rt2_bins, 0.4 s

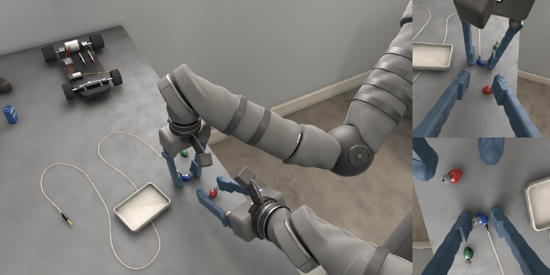R 552 -364 15, 0 0 -100, 100 5 0, 30. L 542 -268 65, 9 -86 -50, -99 -11 0, 36. Camera 801 93 711, -37 -56 -74, -85 53 2

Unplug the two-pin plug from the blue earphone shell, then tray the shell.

0 128 123 143 156 137 122 185 128 128 128 128 128 128 181
